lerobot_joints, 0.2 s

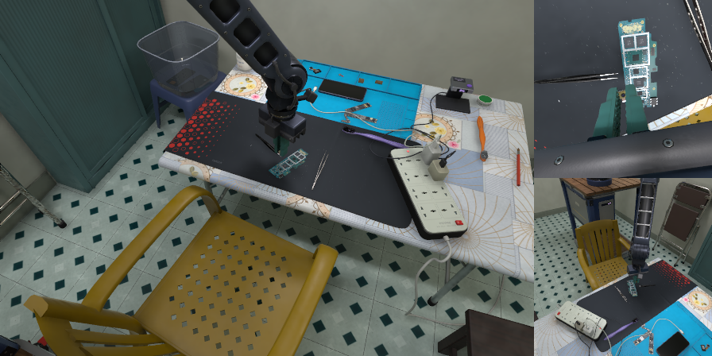R joints 0 76 -24 78 45 35 -25, 916 -302 49, 0 0 -100, -35 -93 0, 8. Camera 344 -498 666, 59 24 -77, 37 -93 -1
{"j1.pos": 0.4, "j2.pos": 76.4, "j3.pos": -24.5, "j4.pos": 78.4, "j5.pos": 44.8, "j6.pos": 35.2, "j7.pos": -24.8, "grip.pos": 8}

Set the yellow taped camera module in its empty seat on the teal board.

{"j1.pos": 2.0, "j2.pos": 76.7, "j3.pos": -24.7, "j4.pos": 80.3, "j5.pos": 47.4, "j6.pos": 33.8, "j7.pos": -23.9, "grip.pos": 0}
